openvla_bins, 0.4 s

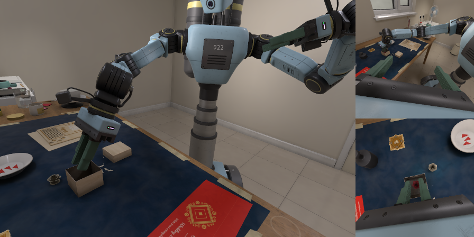R -230 103 424, -38 93 -3, -75 -29 59, 22. L 266 -211 513, -92 21 33, 28 -23 93, 110. Camera 332, 6 -93 -36

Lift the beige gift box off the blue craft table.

128 127 127 112 122 141 143 128 128 128 128 128 128 255
